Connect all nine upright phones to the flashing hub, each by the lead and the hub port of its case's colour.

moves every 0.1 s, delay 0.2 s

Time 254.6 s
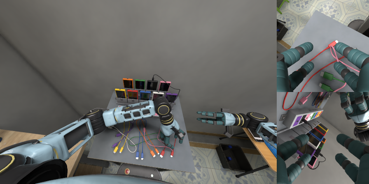C548 R588618311405521522471422445042t519471631i519529631m481529631r481471631e624575231 L542626286543581459412526460038t519528631i519473631m481474631r481528631e441598294

L429491527515510476500
L428494524515509479500
L427495523515508480500
L426496522515507481500
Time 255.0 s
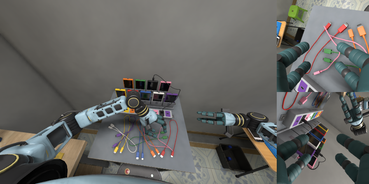C548 R588617311405521522471422445042t519471631i519529631m481529631r481471631e624575231 L521621296562571466421558478041t519529631i519471631m481471631r481529631e414597286

L425497522516506482500
L425497522516505483500
L426498521517505483500e453462461
L426498521517504484500
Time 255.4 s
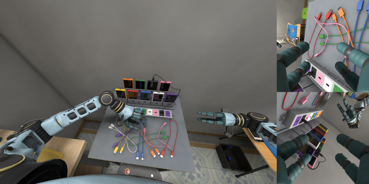C548 R588617311405521522471422445042t519471631i519529631m481529631r481471631e624575231 L497619304574562473435576496041t519529631i519471631m481471631r481529631e392589272

L426498521517504484500
L426498521518503484500
L426498521519503484500
L426497521520502484500
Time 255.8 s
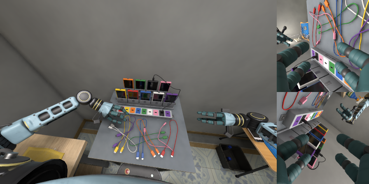C548 R588618311405521522471422445042t519471631i519529631m481529631r481471631e624575231 L473619312583551480451586514042t519529631i519471631m481471631r481529631e381577261

L426496521521501483500
L427496523524500482500
L428495525527499481500e510534489
L440498525526498483500e518549495
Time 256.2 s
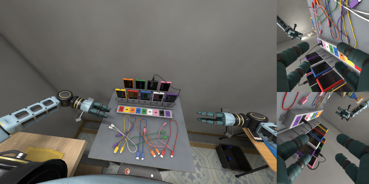C548 R588618311405521522471422445042t519471631i519529631m481529631r481471631e624575231 L449617319592538488468588535042t519529631i519471631m481471631r481529631e378571256

L458504523520498487500e522548503
L478506516513499492500
hold
hold
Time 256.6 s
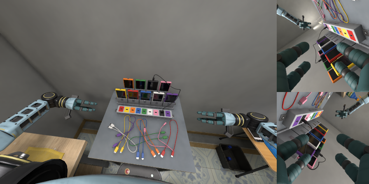C548 R588617311405521522470422445042t519471631i519529631m481529631r481471631e625575231 L431616328597523498483580558042t519529631i519471631m481471631r481529631e384585256

hold
L499500499
hold
hold
